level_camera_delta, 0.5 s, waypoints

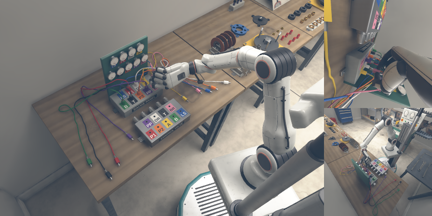R -7 940 855, -83 31 46, -50 -4 -87, 1, tips 25 50 154, 26 80 157, 10 64 89, -14 61 80, -31 59 73. Base. Camera 1059, 4 82 57, 100 -5 0

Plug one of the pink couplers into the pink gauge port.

R501515500501500499499t503525486i504476484m500500500r500500500l501500501 B500500500
